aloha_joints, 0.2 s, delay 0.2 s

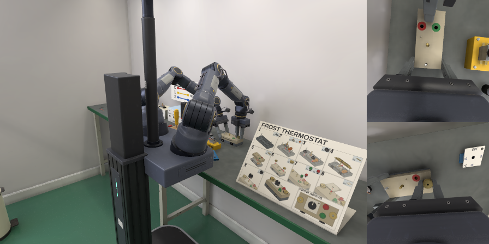R joints -39 80 -47 65 35 55 4, 578 -22 58, 0 0 -100, -6 -100 0, 24. L joints 20 69 30 75 -32 44 -73, 572 95 36, 1 -44 -90, -100 -1 0, 66. Torso joints 583. Base. Camera -572 -877 612, 60 73 -31, 77 -64 0
[0.348, 1.205, 0.524, 1.306, -0.565, 0.771, -1.278, 0.60, -0.683, 1.396, -0.821, 1.142, 0.606, 0.957, 0.064, 0.22, 0.583, 0.000, 0.000, 0.000]

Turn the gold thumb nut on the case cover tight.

[0.348, 1.206, 0.524, 1.305, -0.564, 0.770, -1.279, 0.55, -0.699, 1.415, -0.866, 1.143, 0.667, 0.973, 0.316, 0.35, 0.583, 0.000, 0.000, 0.000]
